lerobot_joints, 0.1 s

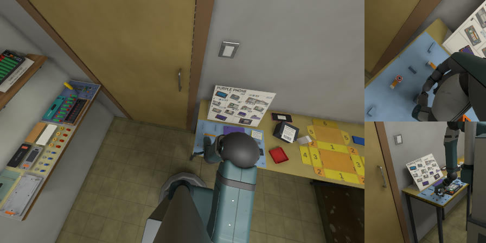R joints -89 64 117 -39 -1, 54 466 16, 1 1 -100, 0 100 1, 3, tips 18 33 106, 18 58 108, 7 44 69. Torso joints 802. Base. Head 100 66. Camera -71 232 908, -7 40 -91, 98 18 0
{"j1.pos": -89.0, "j2.pos": 63.9, "j3.pos": 117.2, "j4.pos": -38.5, "j5.pos": -1.0, "grip.pos": 3, "thumb_x.pos": 17.8, "thumb_y.pos": 33.3, "thumb_z.pos": 106.4, "index_x.pos": 18.3, "index_y.pos": 58.1, "index_z.pos": 108.0, "middle_x.pos": 6.7, "middle_y.pos": 43.7, "middle_z.pos": 69.3, "t1.pos": 801.7, "forward.pos": 0.0, "left.pos": 0.0, "turn_left.pos": 0.0, "pan.pos": 100.4, "tilt.pos": 65.9}

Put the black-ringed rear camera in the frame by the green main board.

{"j1.pos": -89.0, "j2.pos": 61.2, "j3.pos": 118.9, "j4.pos": -37.4, "j5.pos": -1.0, "grip.pos": 0, "thumb_x.pos": 17.4, "thumb_y.pos": 36.4, "thumb_z.pos": 105.1, "index_x.pos": 18.5, "index_y.pos": 54.7, "index_z.pos": 106.6, "middle_x.pos": 6.6, "middle_y.pos": 43.7, "middle_z.pos": 66.3, "t1.pos": 801.7, "forward.pos": 0.2, "left.pos": 0.0, "turn_left.pos": 0.0, "pan.pos": 100.2, "tilt.pos": 65.9}
